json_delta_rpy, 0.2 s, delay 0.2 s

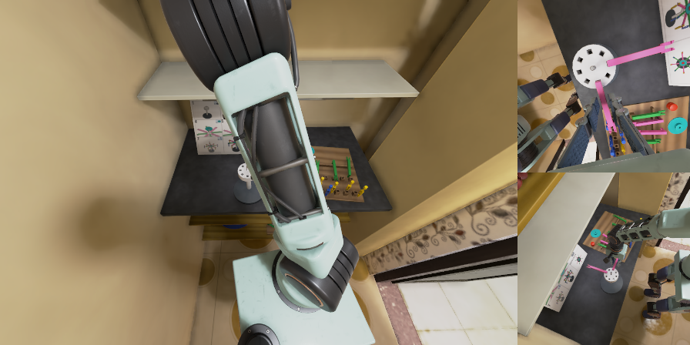R 435 -6 185, 1 0 -100, 98 -22 1, 23. Camera -8 119 752, 59 -13 -80, -22 -98 0

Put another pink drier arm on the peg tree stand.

{"arm": {"position": {"x": 4.7, "y": -15.1, "z": 14.4}, "rotation": {"roll": -0.2, "pitch": 0.0, "yaw": 1.9}, "grip": 0.20}}
